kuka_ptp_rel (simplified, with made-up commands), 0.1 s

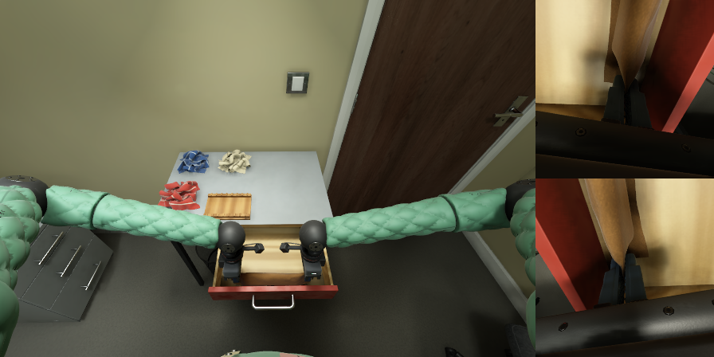R joints 65 45 -111 126 63 -72 -4, 422 -136 739, -20 0 -98, 98 2 -20, 4. L joints 65 42 -111 126 63 -72 -1, 418 108 740, -20 0 -98, -98 1 20, 4. Torso joints 759. Base. Head 0 46. Camera 143 0 1518, 69 0 -72, 0 -100 0

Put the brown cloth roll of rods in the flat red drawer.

R: PTP_REL {A1 -0.03, A2 -0.27, A3 0.04, A4 -1.07, A5 2.96, A6 0.06, A7 -1.61}
R: GRIP(5.7)
L: PTP_REL {A1 -0.15, A2 -0.18, A3 0.21, A4 -1.02, A5 2.86, A6 0.03, A7 -1.61}
L: GRIP(0.0)
